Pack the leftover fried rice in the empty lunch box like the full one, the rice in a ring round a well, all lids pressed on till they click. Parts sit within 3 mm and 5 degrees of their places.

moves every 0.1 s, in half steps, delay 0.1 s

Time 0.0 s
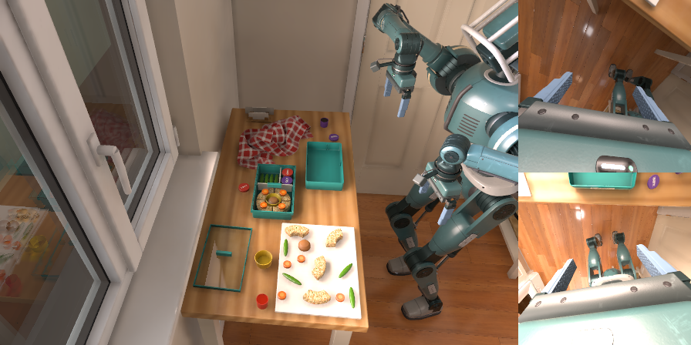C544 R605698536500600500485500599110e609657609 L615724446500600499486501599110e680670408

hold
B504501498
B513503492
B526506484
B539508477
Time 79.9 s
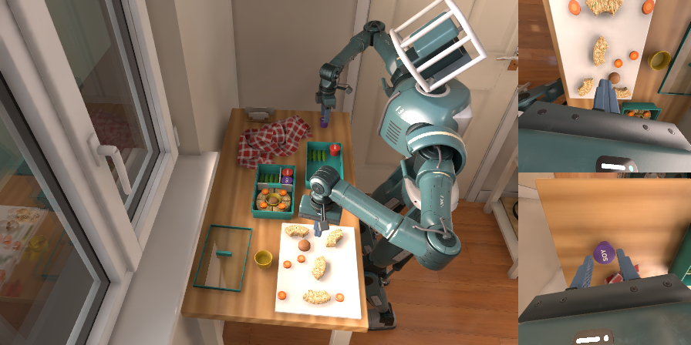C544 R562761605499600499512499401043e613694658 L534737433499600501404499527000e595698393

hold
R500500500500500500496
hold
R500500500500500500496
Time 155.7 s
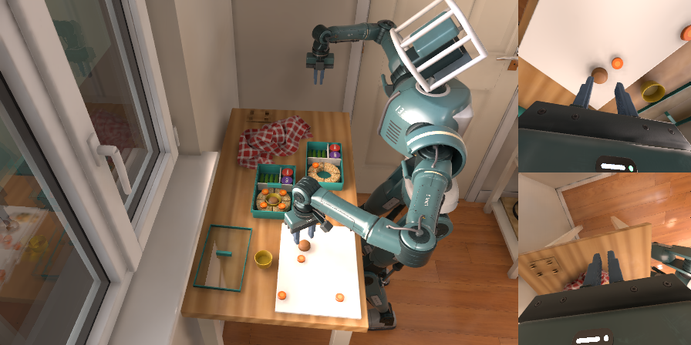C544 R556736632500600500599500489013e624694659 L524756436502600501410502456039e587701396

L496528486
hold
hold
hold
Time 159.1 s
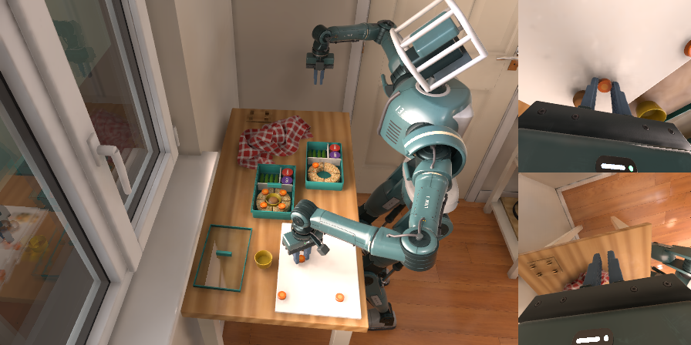C544 R556736632500600500599500489013e624694659 L523770432500600500409500458024e587704396

L502450500
L503436510
L508434529
L514454567
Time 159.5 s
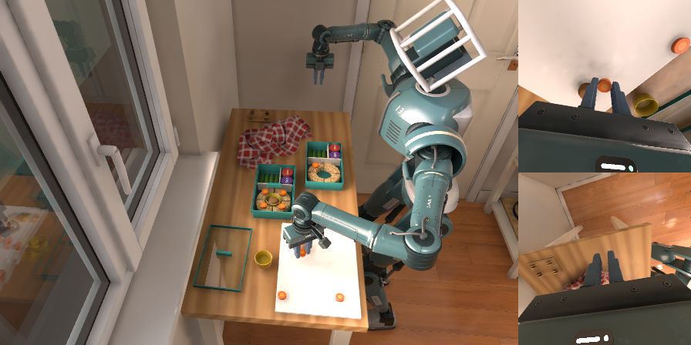C544 R556736632500600500599500489013e624694659 L524758434500600500409500458024e587702396

L522480602498500500500
L526496620e443500527
L527500624e432500538
L529500625e425500547
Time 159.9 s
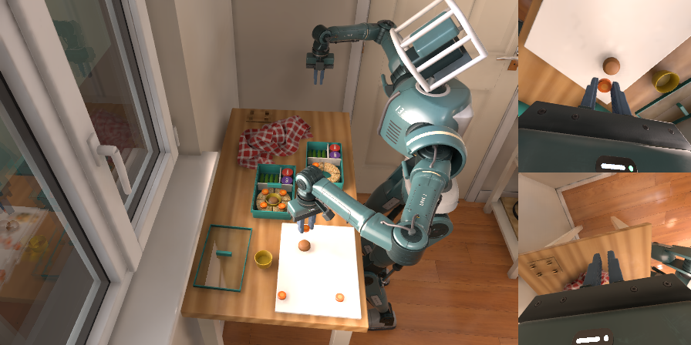C544 R556736632500600500599500489013e624694659 L528754453500600499409500458024e579702400

Re502500500 L529502627e420506558
L529500625
L529500625
L527500626500500502500
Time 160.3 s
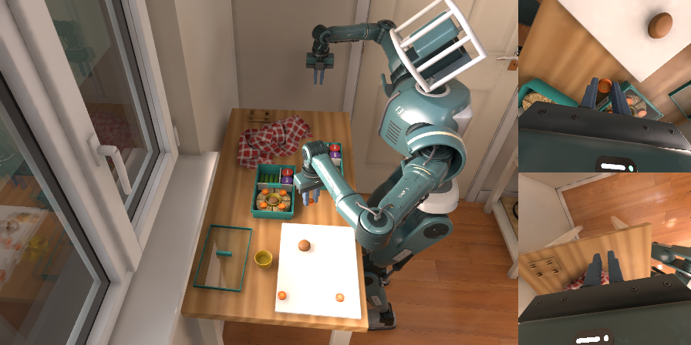C544 R556736632500600500599500489013e624694659 L534754482500600499409500458024e561703414

L527500626
L526502618
L523506606e455502596
L516518569502500500500e475502563
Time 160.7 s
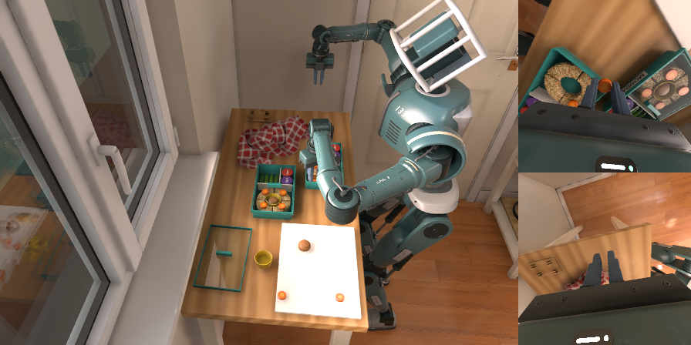C544 R556736632500600500599500489013e624694659 L540754509500600499409499458024e546704436

L508528531e491512529
L501520508
hold
hold
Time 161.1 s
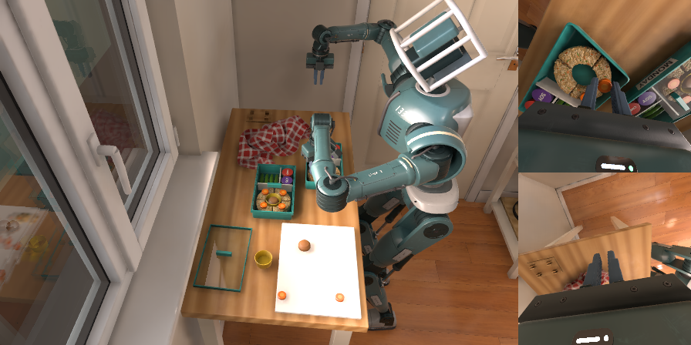C544 R556736632500600500599500489013e624694659 L542759519500600500409500458024e542706445

hold
hold
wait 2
L500518500502500500500
L500534500502500498500
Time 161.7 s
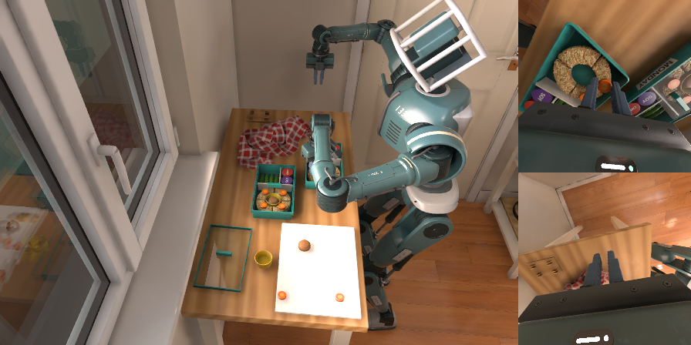C544 R556736632500600500599500489013e624694659 L542759519500600500409500458024e543707445

L500534500
L500524500
L502512500
hold
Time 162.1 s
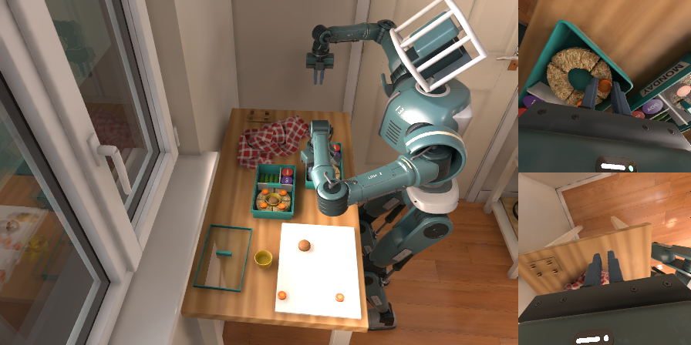C544 R556736632500600500599500489013e624694659 L542766518501600500409501458024e543710445

hold
L498500500502500500506
hold
L500500500
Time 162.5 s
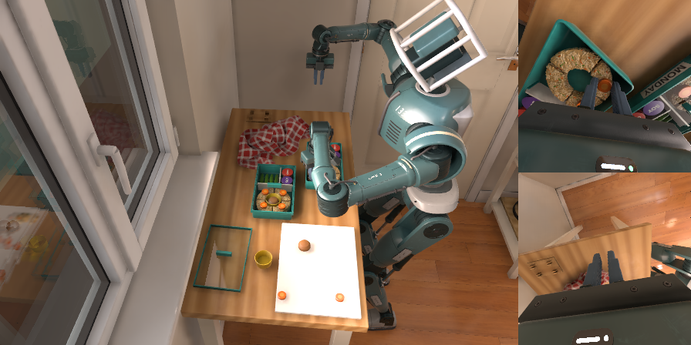C544 R556736632500600500599500489013e624694659 L542766518501600501409501458029e543710444

hold
L500496500
L500476500
L501454494498500500509
L503450471
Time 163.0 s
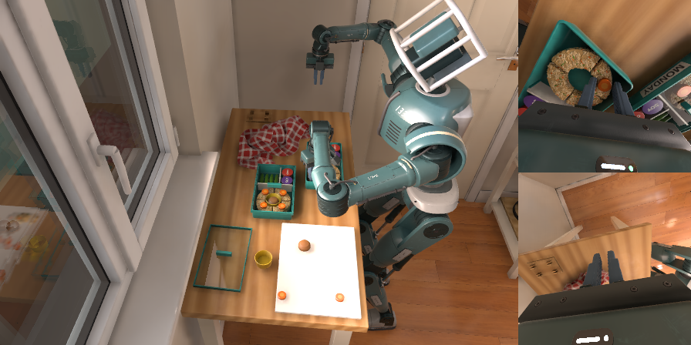C544 R556736632500600500599500489013e624694659 L542762518501600501409501458030e543707444

L502456445
L503474409
L506492382
L507502374
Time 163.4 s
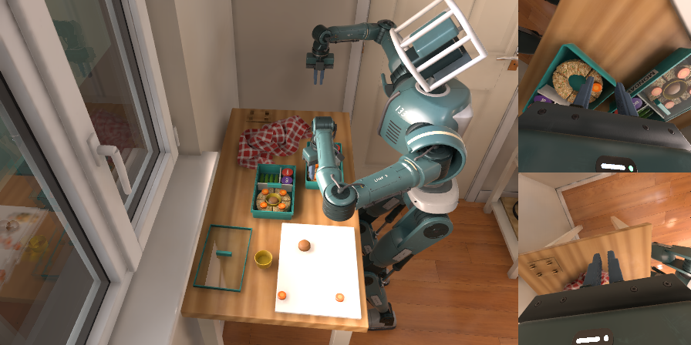C544 R556736632500600500599500489013e624694659 L543754503501600501409501458039e551704426

L507502374
L507500372
L507500372500500498500
L507502372
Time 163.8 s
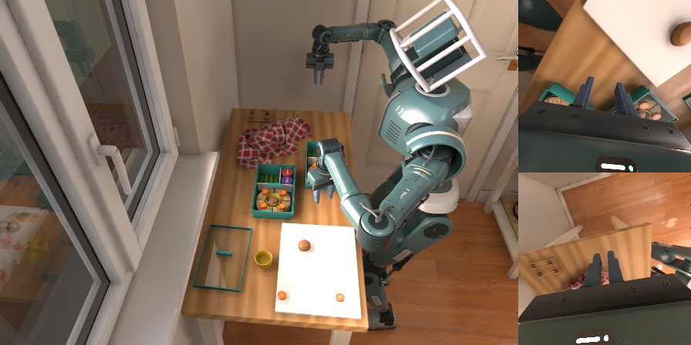C544 R556736632500600500599500489013e624694659 L544754479500600501409501458039e567703408

L507502372
L507500374
L507500374
L505500375
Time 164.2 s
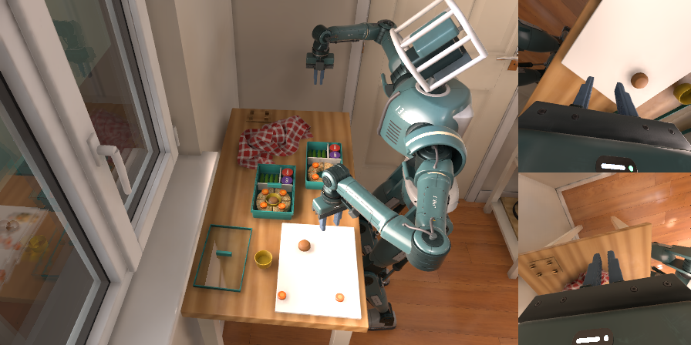C544 R556736632500600500599500489013e624694659 L546754447500600501409501458039e600699392

L505500373500500498500
L505500375e574492493
L505502376500500500500e562500497
L506506382
